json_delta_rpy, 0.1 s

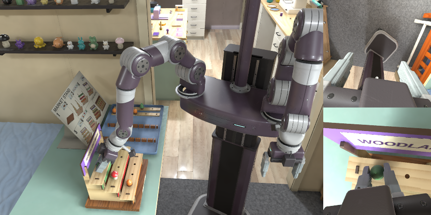R 471 -408 185, 37 -41 -83, -75 -66 0, 28. L 269 252 313, 0 0 -100, 43 -90 0, 94. Base. Camera 999 246 1054, -69 -43 -59, -51 86 -4

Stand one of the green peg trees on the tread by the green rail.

{"right": {"position": {"x": 0.0, "y": 0.0, "z": -0.9}, "grip": 0.01}}
